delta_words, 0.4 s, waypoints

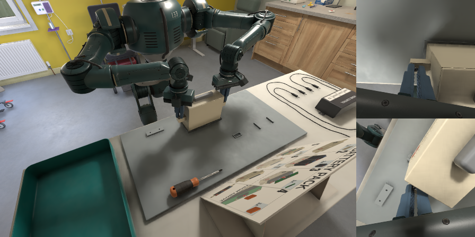R -9 466 498, 0 100 0, 96 0 -28, 7. L 191 466 598, 1 100 0, -96 1 -27, 7. Base. Camera 571, -2 70 71, 100 3 0

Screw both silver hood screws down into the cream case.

R right 0 cw 51 close 7 L right 0 cw 51 close 7 B500501500
